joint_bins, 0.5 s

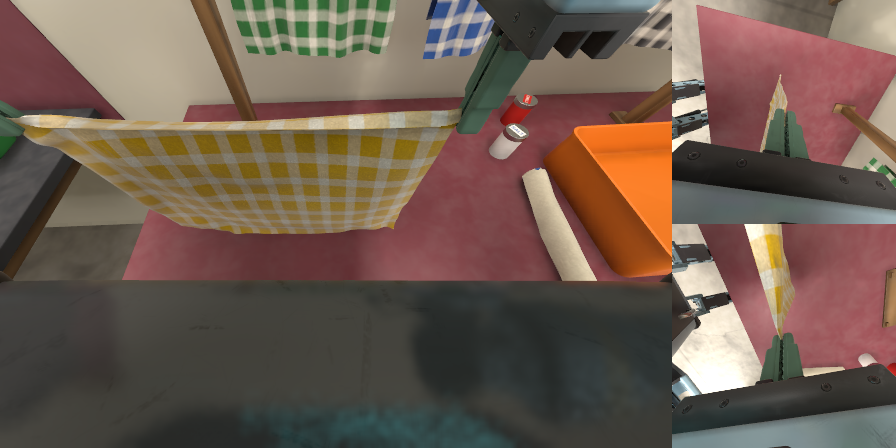R joints 149 36 -87 113 125 -99 -10, 374 -130 1128, -5 0 -100, 100 1 -5, 2. L joints 139 69 -71 123 -67 113 -29, 371 325 1128, 13 0 -99, 99 1 13, 2. Torso joints 392. Base. Head 0 63. Camera 182 0 1275, 45 0 -89, 0 -100 0

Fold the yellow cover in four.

128 129 124 133 127 133 129 0 124 130 128 132 127 126 129 0 128 128 128 128 128 128
